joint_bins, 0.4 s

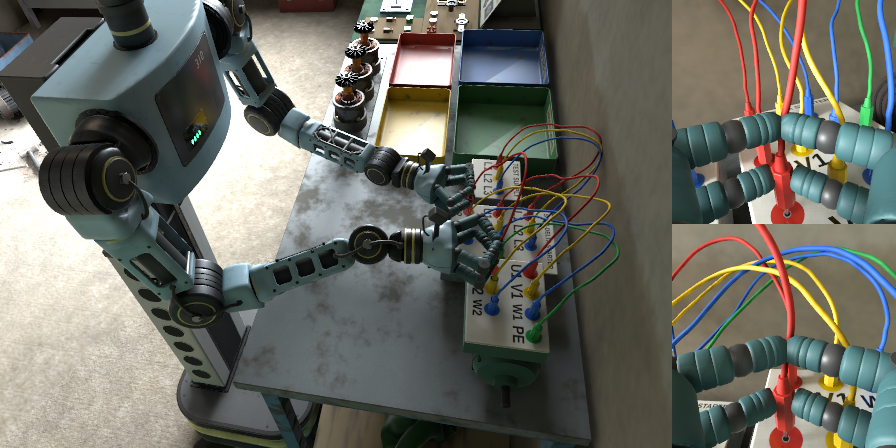R joints 9 1 -22 95 -49 -21 143, 643 -98 227, 100 9 0, 9 -100 -2, 0, tips 19 -4 109, 19 7 109, -19 11 108, -19 -11 108. L joints 3 12 -21 84 8 7 89, 606 123 115, 94 -33 0, -33 -94 -10, 0, tips 19 5 108, 19 -7 108, -19 -12 108, -19 11 108. Torso joints 782. Base. Camera 539 -645 894, -20 63 -75, 97 20 -9

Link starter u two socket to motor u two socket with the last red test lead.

127 125 131 125 123 132 130 0 128 128 128 128 128 128 128 128 128 128 128 128 129 128 127 124 128 131 128 0 128 128 128 128 128 128 128 128 128 128 128 128 128 128 128 128
